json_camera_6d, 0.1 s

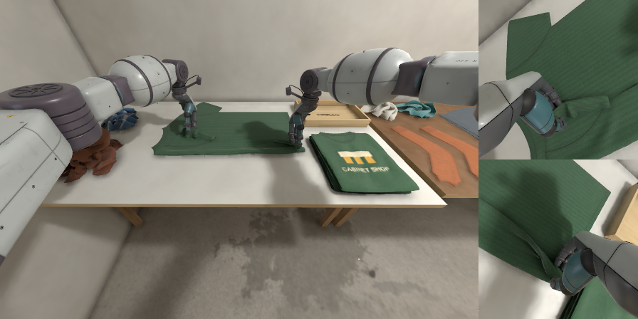R 258 -80 739, 0 100 8, -1 -8 100, 29, tips 21 33 153, 30 83 155, 6 82 155. L -240 -149 802, 0 100 9, 0 9 -100, 29, tips 21 -32 153, 30 -82 155, 6 -82 154. Base. Head 0 45. Camera 502, 0 -71 -71
{"right": {"position": [0.258, -0.080, 0.739], "rotation": [-1.000, 0.005, -0.007, -0.008, -0.084, 0.996], "gripper": 0.029, "thumb": [0.021, 0.033, 0.153], "index": [0.030, 0.083, 0.155], "middle": [0.006, 0.082, 0.155]}, "left": {"position": [-0.240, -0.149, 0.802], "rotation": [1.000, 0.003, -0.004, -0.004, 0.092, -0.996], "gripper": 0.029, "thumb": [0.021, -0.032, 0.153], "index": [0.030, -0.082, 0.155], "middle": [0.006, -0.082, 0.154]}, "base": [0.000, 0.000, 0.000], "head": [0.000, 0.785]}

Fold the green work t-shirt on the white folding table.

{"right": {"position": [0.258, -0.080, 0.739], "rotation": [-1.000, 0.005, -0.007, -0.008, -0.084, 0.996], "gripper": 0.039, "thumb": [0.022, 0.029, 0.153], "index": [0.030, 0.087, 0.155], "middle": [0.006, 0.088, 0.154]}, "left": {"position": [-0.240, -0.149, 0.802], "rotation": [1.000, 0.003, -0.004, -0.004, 0.092, -0.996], "gripper": 0.038, "thumb": [0.021, -0.028, 0.153], "index": [0.030, -0.088, 0.154], "middle": [0.006, -0.087, 0.154]}, "base": [0.000, 0.000, 0.000], "head": [-0.001, 0.785]}
